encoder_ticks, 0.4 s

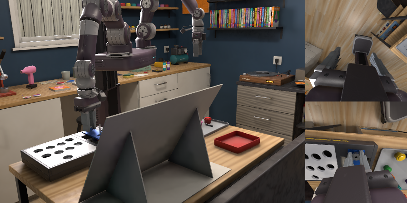R joints 81 48 27 79 0 26 109, 129 -619 886, 0 -1 -100, 17 98 -1, 23. L joints 0 10 16 117 0 37 0, 379 190 1087, 0 0 -100, 0 -100 0, 94. Torso joints 799. Base. Camera 736 -1547 1263, -34 91 -25, 94 34 -3
2969,2594,2353,2942,2052,2345,3285,23,2052,2160,2234,3377,2047,2469,2044,94,799,0,0,2048

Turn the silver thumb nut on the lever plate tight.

2969,2595,2353,2942,2051,2345,3297,33,2052,2160,2234,3377,2047,2469,2044,94,799,0,0,2048
